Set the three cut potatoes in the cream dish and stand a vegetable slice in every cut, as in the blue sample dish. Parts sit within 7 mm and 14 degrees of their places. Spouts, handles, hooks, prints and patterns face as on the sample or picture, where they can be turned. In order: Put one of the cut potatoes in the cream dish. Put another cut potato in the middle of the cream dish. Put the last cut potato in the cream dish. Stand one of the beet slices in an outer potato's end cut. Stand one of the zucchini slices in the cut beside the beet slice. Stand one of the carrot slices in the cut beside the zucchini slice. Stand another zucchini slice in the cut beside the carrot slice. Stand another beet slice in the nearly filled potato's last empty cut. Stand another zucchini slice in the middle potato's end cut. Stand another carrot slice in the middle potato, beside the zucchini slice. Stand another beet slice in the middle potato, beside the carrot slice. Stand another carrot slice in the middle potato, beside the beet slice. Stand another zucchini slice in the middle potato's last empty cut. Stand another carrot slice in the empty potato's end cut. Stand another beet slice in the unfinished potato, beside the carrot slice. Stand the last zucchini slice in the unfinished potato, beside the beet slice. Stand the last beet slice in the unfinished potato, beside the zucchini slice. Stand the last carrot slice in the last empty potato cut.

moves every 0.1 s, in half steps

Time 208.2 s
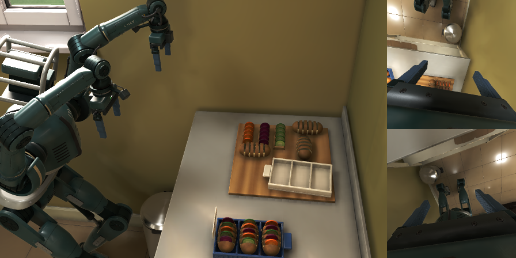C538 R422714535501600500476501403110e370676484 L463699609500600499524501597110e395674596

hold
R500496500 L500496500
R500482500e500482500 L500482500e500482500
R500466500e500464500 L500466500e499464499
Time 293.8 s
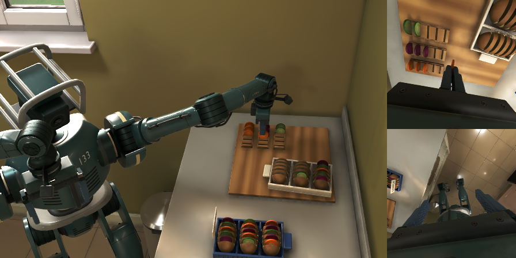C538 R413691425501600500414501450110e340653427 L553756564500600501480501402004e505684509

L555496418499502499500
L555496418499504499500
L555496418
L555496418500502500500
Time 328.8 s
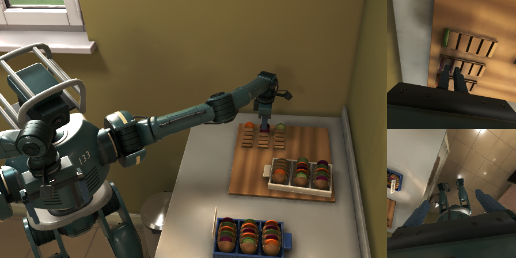C538 R413691425501600500414501450110e340653427 L557772594500600500482500402012e513702536

L500514500
hold
hold
L499500499500500500497
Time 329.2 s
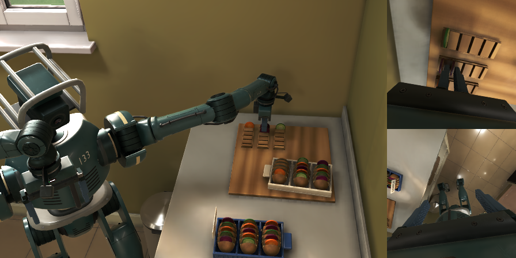C538 R413691425501600500414501450110e340653427 L557774594500600500482500402012e513702536

L500500497
L501500499500500500497
hold
L500500500
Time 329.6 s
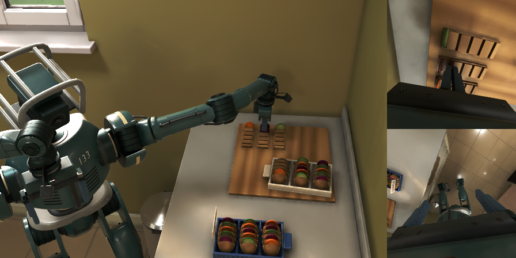C538 R413691425501600500414501450110e340653427 L557774594500600500482500402004e513702536

L500498500
L500490500
L500480500
L500464497
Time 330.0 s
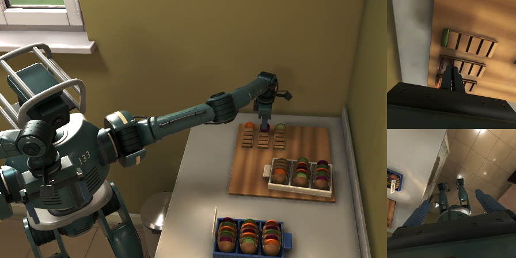C538 R413691425501600500414501450110e340653427 L557771594500600500482500402004e513701535

L502450490
L501440466
L504438439500502500500
L507454417500504500500
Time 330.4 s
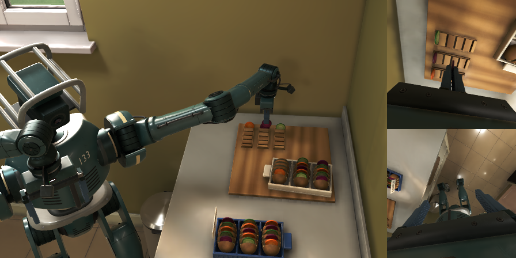C538 R413691425501600500414501450110e340653427 L558758584501600500481500402004e512695527

L508474405500504500500
L508488400500504500500
L508494397499504501500
L509496396499504501500
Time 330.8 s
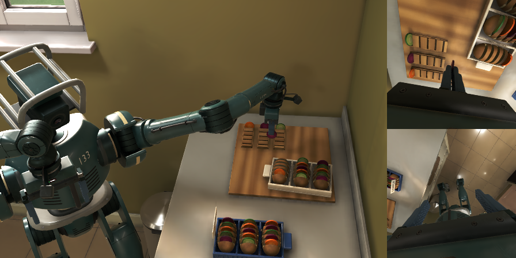C538 R413691425501600500414500450110e340653427 L559755565501600500479500402004e509691509

L509496398500504500500
L509494398500504500500
L509494398499504501500
L508500403499504501500
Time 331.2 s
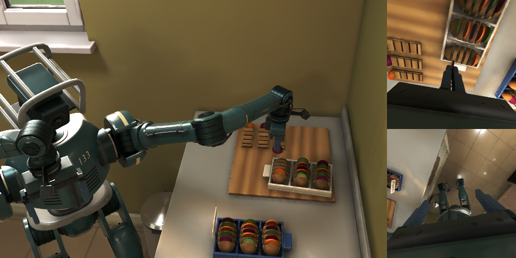C538 R413691425501600500414501450110e340653427 L561754539500600500475500403004e503690494

L506506415500504500500
L505518444
L504524475
L502518493
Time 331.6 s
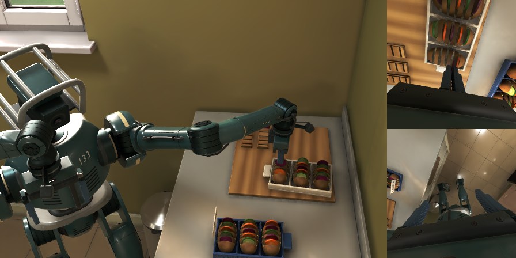C538 R413691425501600500414501450110e340653427 L562758529500600500474500403004e500693487

hold
hold
hold
L500506503496500501500
L501512504493500501500
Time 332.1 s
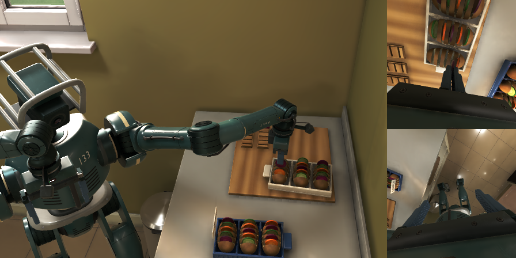C538 R413691425501600500414501450110e340653427 L562758529500600499474499403004e501693488

L503518503491500503500
L501520501491500503500
L500522503
L500520500
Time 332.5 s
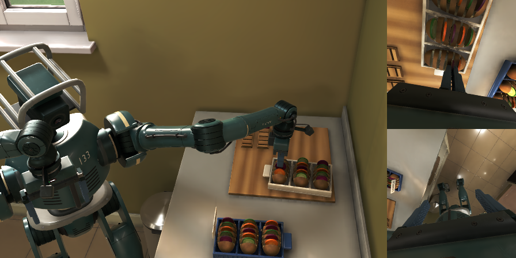C538 R413691425501600500414501450110e340653427 L562763529498600493474493404004e503694491

L500516500504500499500
L499512499507500499500
L499508496509500497500
L500504497511500498500
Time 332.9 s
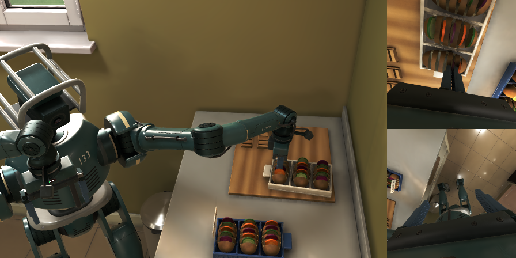C538 R413691425501600500414501450110e340653427 L562766529499600497474497404004e502696488

L499502499509500497500
hold
hold
L501500501500500500510
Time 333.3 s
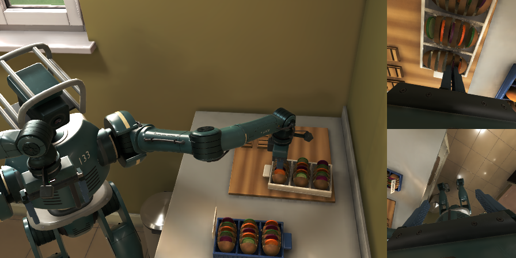C538 R413691425501600500414501450110e340653427 L562766529501600502474502403004e501697486

L500500500500500500508
L500500500
hold
hold
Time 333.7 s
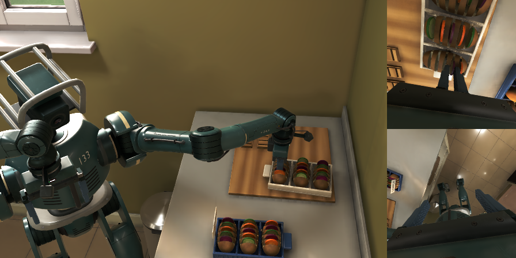C538 R413691425501600500414501450110e340653427 L562766529501600502474502403012e501697486

hold
L500498500
L500488500
L500476503
L502468520
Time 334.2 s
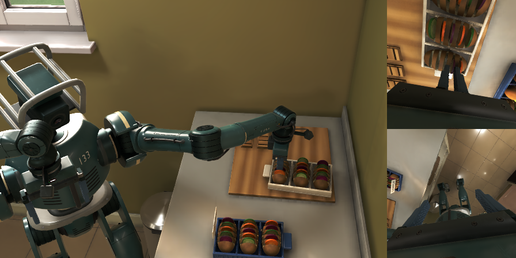C538 R413691425501600500414501450110e340653427 L562763529501600502474502403012e501695486

L507468543499500499500
L510480570499498496500
L512496590497496494500
L515504598497496494500
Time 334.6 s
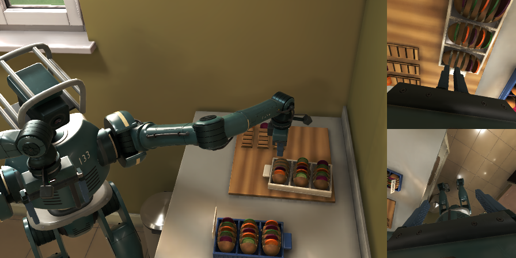C538 R413691425501600500414501450110e340653427 L564759543503600500476501403012e505693496

L515506598499496493500
L515506598497496491500
L515506598497496491500
L515506598499496493500
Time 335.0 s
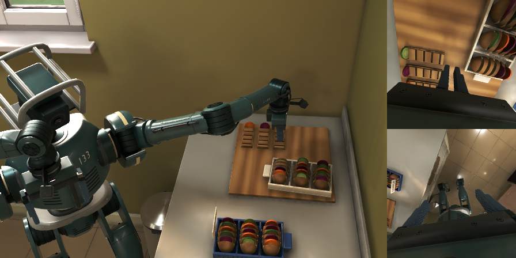C538 R413691425501600500414501450110e340653427 L568760565509600498479500402012e511694513

L515508598499496493500
L515508598497496491500
L515510595497496491500
L514522588499496493500
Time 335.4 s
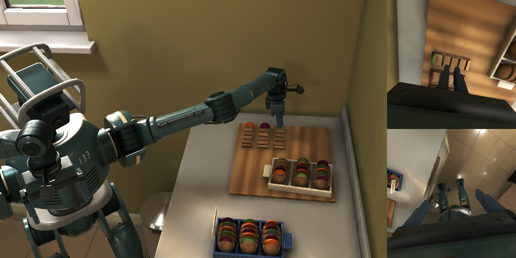C538 R413691425501600500414501450110e340653427 L571762584514599497481500402012e513699534

L511534577500498494500
L507538548
L504538519
L503532503
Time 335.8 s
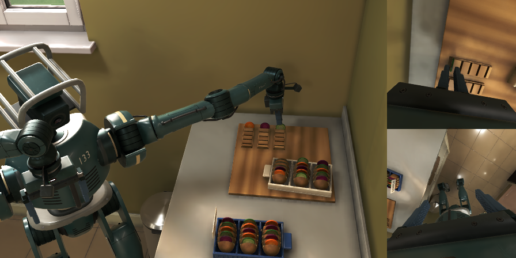C538 R413691425501600500414501450110e340653427 L573770598517599497482500402012e512706546

L500526500
L499514501
hold
L499500499
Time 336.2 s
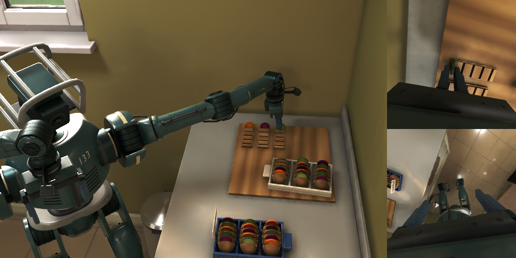C538 R413691425501600500414501450110e340653427 L573774598517599497483500402012e512707547

hold
hold
L500500500500500500497
L501500499
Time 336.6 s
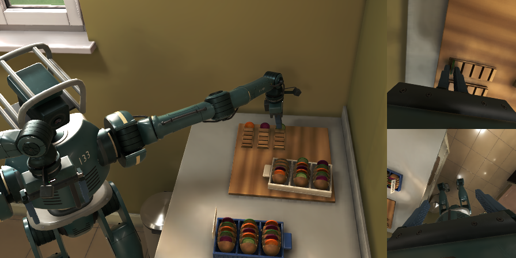C538 R413691425501600500414501450110e340653427 L573774598517599497483500402012e512707546

L501500499500500500497
L500500500500500500497
L500500500
hold
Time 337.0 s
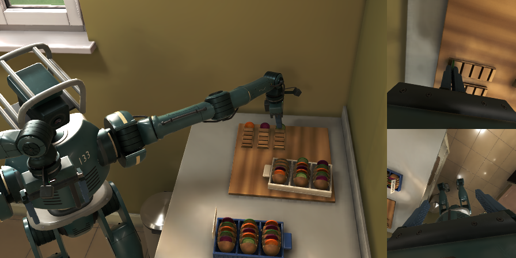C538 R413691425501600500414501450110e340653427 L573774598517599497483500402004e512707546

hold
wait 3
L500498500
L500490500
L500480500
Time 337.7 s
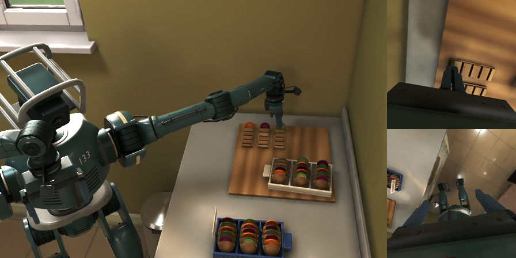C538 R413691425501600500414501450110e340653427 L573773598517599497483500402004e512707546

L500464497
L499450490
L496440466500502503500
L491436440501502504500
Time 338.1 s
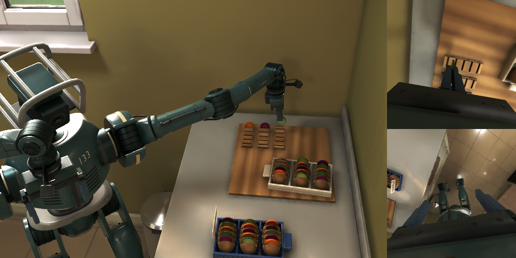C538 R413691425501600500414500450110e340653427 L572761593516599497482500402004e512702542

L487452419501502507500
L485474405501504510500
L485490399501506510500
L487494398503504509500
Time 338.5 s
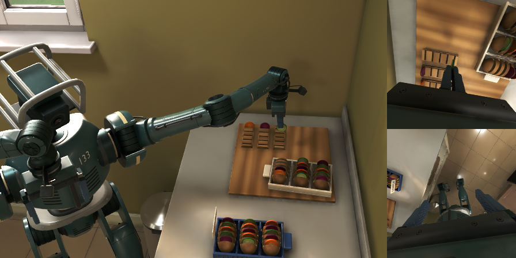C538 R413691425501600500414500450110e340653427 L569755572510599498479500402004e512694522

L484494398503504509500e486496409
L484494398501504510500
L487496398500504508500
L487496400501504507500
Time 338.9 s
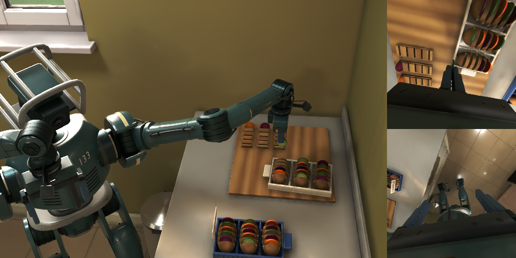C538 R413691425501600500414501450110e340654427 L566754552504600499476500403004e507693502

L485500405501504507500
L486504415501504507500
L492516445
L498524474
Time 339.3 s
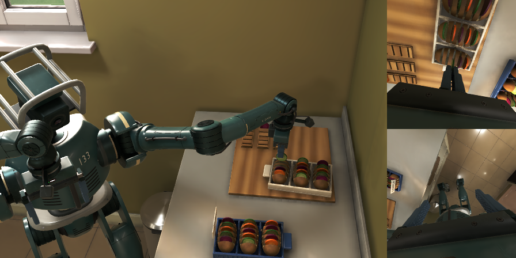C538 R413691425501600500414501450110e340653427 L563756533500600501474501404004e502694490

L499518493
hold
L500500500
hold
hold
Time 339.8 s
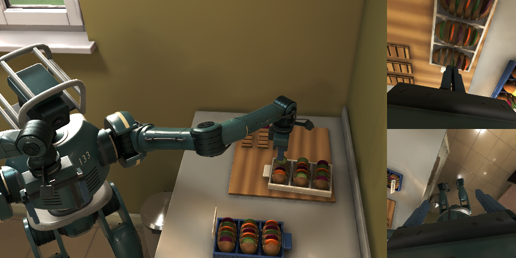C538 R413691425501600500414501450110e340653427 L563758533500600500474500404004e502695489

L501508501
L501516501
L501524501
L501528501
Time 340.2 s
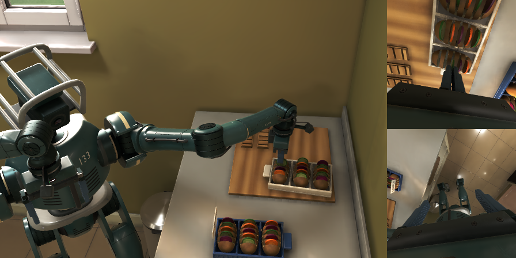C538 R413691425501600500414501450110e340654427 L563762533500600500474500404004e503697489

L500526500
L500520500
L500512500
hold
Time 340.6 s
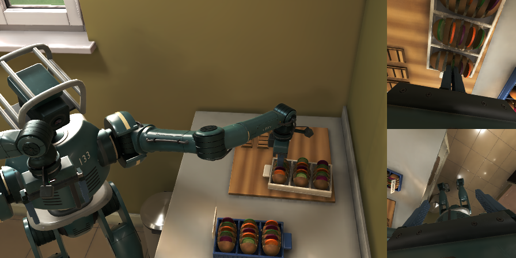C538 R413691425501600500414501450110e340654427 L563766533500600500474500404004e503699489

hold
hold
L500498500500500500510
L500498500500500500508
hold
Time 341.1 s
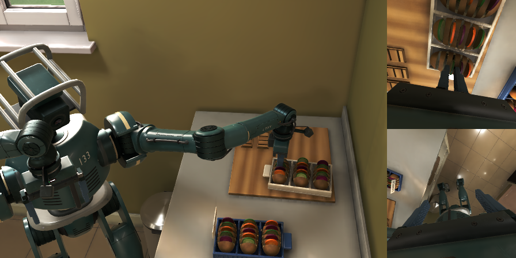C538 R413691425501600500414501450110e340654427 L563766533500600500474500404012e503699489

hold
hold
hold
L500494500
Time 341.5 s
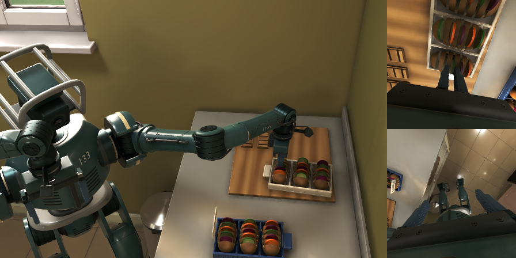C538 R413691425501600500414501450110e340654427 L563765533500600500474500404012e503699489

L500484500
L498474510
L496468528500498500500
L495472554
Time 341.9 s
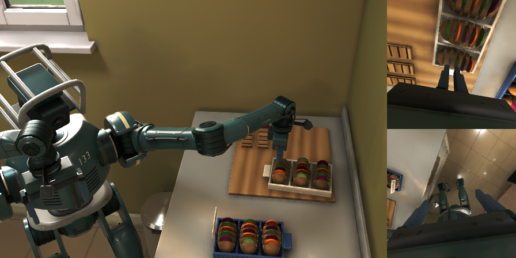C538 R413691425501600500414501450110e340654427 L563759538500600500474500403012e503696491

L494488579500498500500
L494500593500496500500
L492506597500496500500
L492508597500496500500
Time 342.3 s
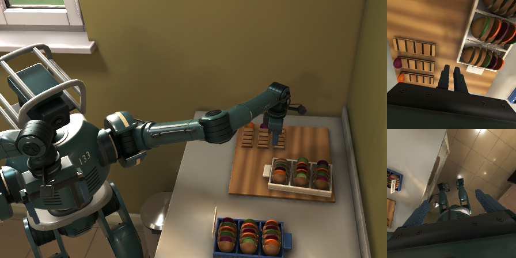C538 R413691425501600500414501450110e340654427 L561759558500600500477500403012e508695503

L492508597500496500500
L494506596500496500500
L494506596500496500500
L492508597500496500500
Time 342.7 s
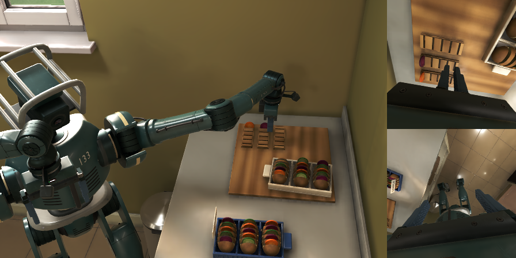C538 R413691425501600500414501450110e340654427 L560761580500600500480500402012e512697520

L492510595501496499500
L493518589
L493530580500498500500
L495538559
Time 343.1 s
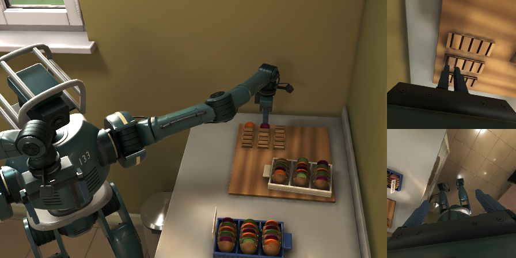C538 R413691425501600500414501450110e340654427 L558766599499600500482500402012e513703538

L499540528
L501534507
L500528500
L500520500
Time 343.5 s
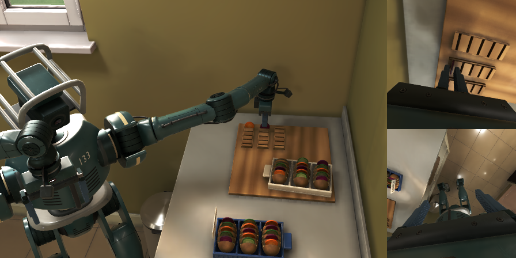C538 R413691425501600500414501450110e340654427 L558774601500600500482500402012e513706542

hold
hold
hold
hold
L500500500500500500497
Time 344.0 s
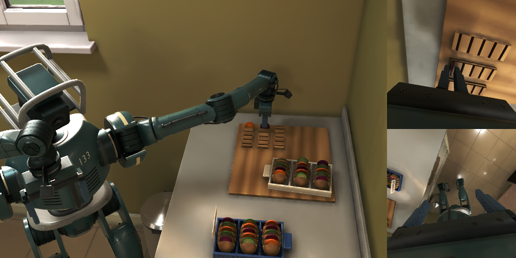C538 R413691425501600500414501450110e340654427 L559774601500600500482500402012e513707542

hold
L500500500500500500497
hold
L500500500
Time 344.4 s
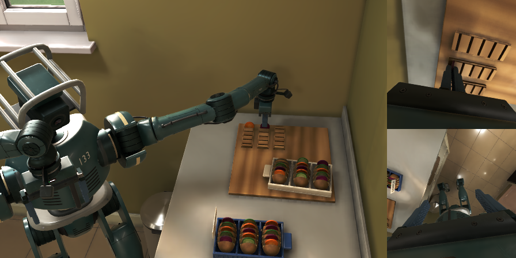C538 R413691425501600500414501450110e340653427 L559774601500600500482500402004e513707542

hold
hold
L500500500
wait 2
L500498500
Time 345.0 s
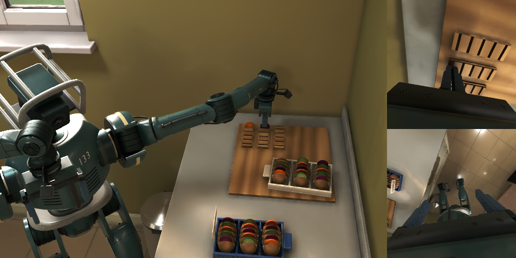C538 R413691425501600500414501450110e340654427 L559774600500600500482500402004e513707542

L500492500
L500482500
L500466497
L502450490
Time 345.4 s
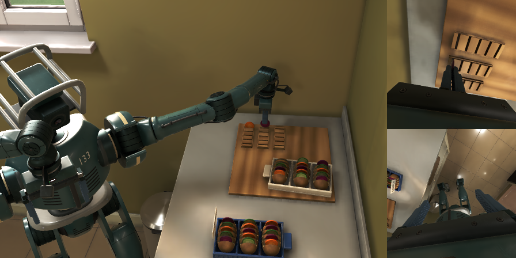C538 R413691425501600500414501450110e340654427 L558768600500600500482500402004e513705541

L504440469
L508436444500502500500
L508452421
L509474407500504500500
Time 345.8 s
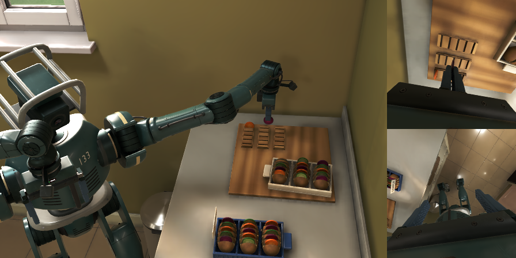C538 R413691425501600500414501450110e340653427 L560757586500600500481500402004e513698530

L509488401500504500500
L511492400500504500500
L511494400500504500500
L511496400500504500500
